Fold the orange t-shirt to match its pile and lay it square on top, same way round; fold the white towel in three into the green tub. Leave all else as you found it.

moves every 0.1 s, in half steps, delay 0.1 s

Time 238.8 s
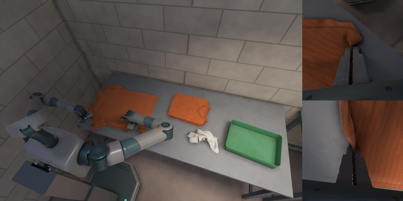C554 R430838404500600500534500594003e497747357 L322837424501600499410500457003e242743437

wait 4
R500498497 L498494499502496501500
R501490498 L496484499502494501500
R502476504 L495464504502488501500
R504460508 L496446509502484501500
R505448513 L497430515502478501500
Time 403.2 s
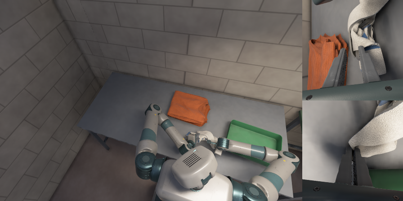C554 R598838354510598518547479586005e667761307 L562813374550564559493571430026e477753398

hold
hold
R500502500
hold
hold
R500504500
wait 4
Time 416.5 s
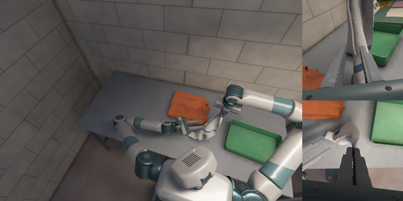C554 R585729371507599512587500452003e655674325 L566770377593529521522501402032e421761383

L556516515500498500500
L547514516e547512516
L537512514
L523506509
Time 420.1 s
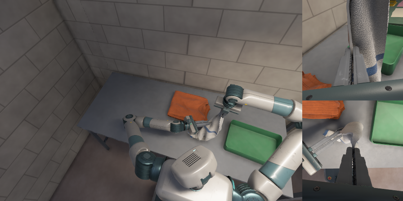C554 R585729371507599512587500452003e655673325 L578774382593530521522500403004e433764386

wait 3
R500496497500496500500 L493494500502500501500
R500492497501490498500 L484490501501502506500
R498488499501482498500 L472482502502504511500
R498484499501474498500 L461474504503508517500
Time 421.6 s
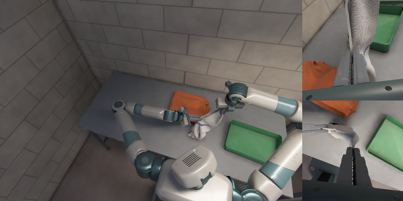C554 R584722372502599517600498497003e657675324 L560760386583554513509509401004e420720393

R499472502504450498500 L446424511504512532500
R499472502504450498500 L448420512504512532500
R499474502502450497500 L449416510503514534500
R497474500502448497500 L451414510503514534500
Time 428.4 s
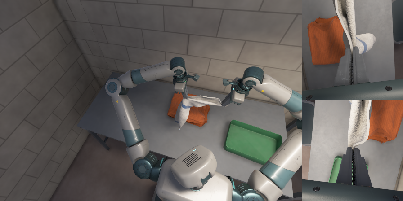C554 R582703375485598515532490594003e657673323 L532704393522597503468510406003e436664385

hold
hold
hold
hold
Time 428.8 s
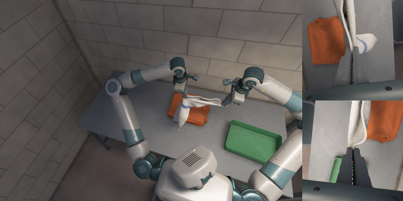C554 R582703375485598515532490594003e657673323 L532704393522597503468510406003e436664385

hold
hold
hold
hold
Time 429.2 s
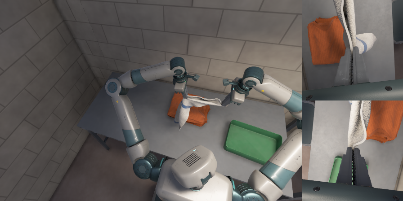C554 R582703375485598515532490594003e657673323 L532704393522597503468510406003e436664385

hold
hold
hold
hold
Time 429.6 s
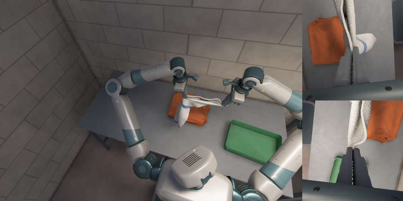C554 R582703375485598515532490594003e657673323 L532704393522597503468510406003e436664385

hold
hold
hold
hold
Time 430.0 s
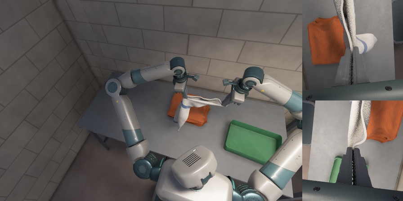C554 R582703375485598515532490594003e657673323 L532704393522597503468510406003e436664385

hold
hold
hold
hold
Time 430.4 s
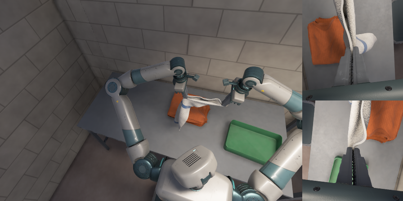C554 R582703375485598515532490594003e657673323 L532704393522597503468510406003e436664385

hold
hold
hold
L497498498500502500509
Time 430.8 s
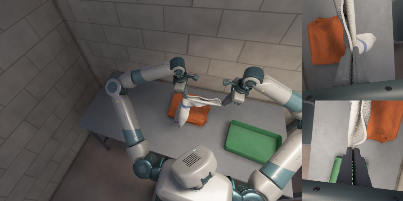C554 R582703375485598515532490594003e657673323 L532704393522597503468510406003e436664385

L496498499
L493500500500500500509
L493500500500500500500
L490500500
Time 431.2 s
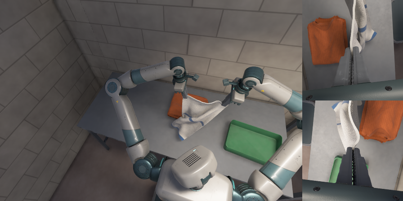C554 R582703375485598515532490594003e657673323 L531704393522597503468510406004e435664385

L490500500e495500497
hold
L493500500
hold
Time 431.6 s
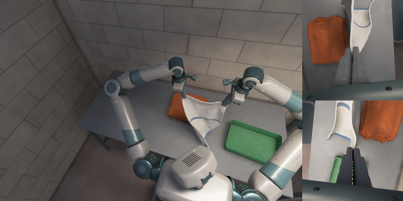C554 R582703375485598515532490594003e657673323 L530704394522597503468510406004e434664384

hold
hold
hold
hold
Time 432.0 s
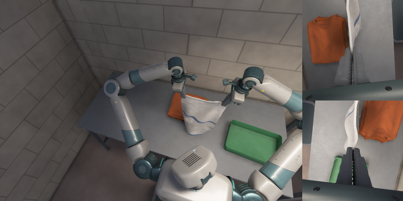C554 R582703375485598515532490594003e657673323 L529704394522597503468510406004e434664384

hold
hold
hold
hold
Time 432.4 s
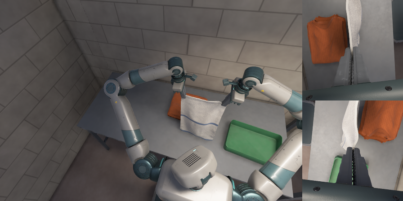C554 R582703375485598515532490594003e657673323 L529704394522597503468510406004e434664384

hold
hold
hold
hold
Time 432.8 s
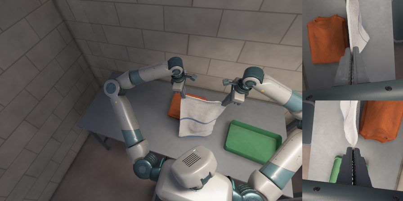C554 R582703375485598515532490594003e657673323 L529704394522597503468510406004e434664384

hold
hold
hold
hold
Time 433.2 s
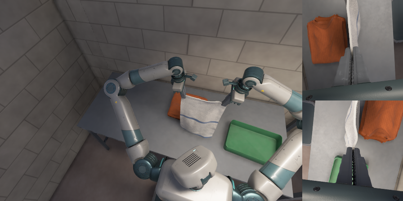C554 R582703375485598515532490594003e657673323 L529704394522597503468510406004e434664384

hold
hold
hold
hold
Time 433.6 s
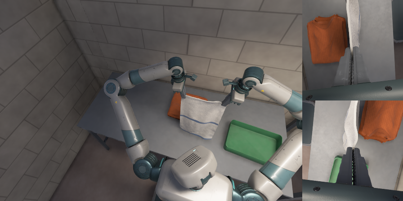C554 R582703375485598515532490594003e657673323 L529704394522597503468510406004e434664384

hold
hold
hold
hold
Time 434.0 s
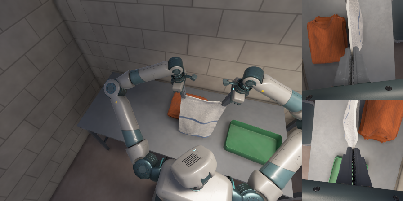C554 R582703375485598515532490594003e657673323 L529704394522597503468510406004e434664384

hold
L500498497500500500492
hold
hold
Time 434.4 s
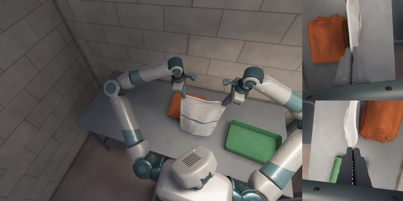C554 R582703375485598515532490594003e657673323 L529704394522597503468510406003e434664384

hold
hold
hold
hold
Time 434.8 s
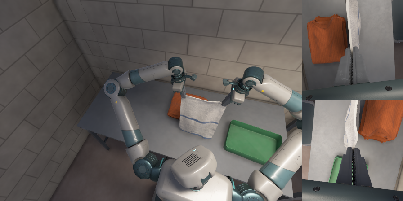C554 R582703375485598515532490594003e657673323 L529704394522597503468510406003e434664384

hold
hold
hold
R508484499503500500500 L507482497503500500500
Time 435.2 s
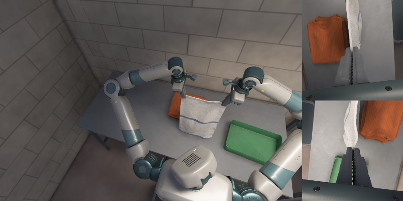C554 R582703375485598515532490594003e657673323 L529704394522597503468510406003e434664384

R517470500506500499500 L516466499
R525456503e504474476 L523452502506500499500
R529450501508500499500e503462468 L526446501506500499500
R530448502e503460468 L528444502507500500500
